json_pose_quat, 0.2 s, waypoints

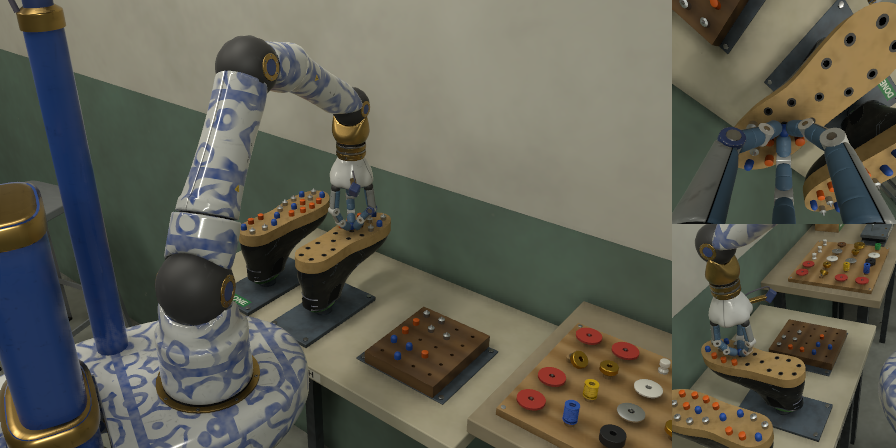R 462 302 179, -1 -1 -100, -61 79 0, 7, tips 0 -12 146, 10 6 146, -10 6 146. Base. Camera -112 -859 862, 37 80 -47, 90 -43 -2
{"arm": {"position": [0.462, 0.302, 0.179], "rotation": [0.005, 0.320, -0.947, 0.002], "gripper": 0.007, "thumb": [0.000, -0.012, 0.146], "index": [0.010, 0.006, 0.146], "middle": [-0.010, 0.006, 0.146]}, "base": [0.000, 0.000, 0.000]}

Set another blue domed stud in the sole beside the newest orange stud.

{"arm": {"position": [0.462, 0.302, 0.176], "gripper": 0.000, "thumb": [0.000, -0.003, 0.142], "index": [-0.001, -0.001, 0.140], "middle": [0.001, -0.001, 0.140]}}
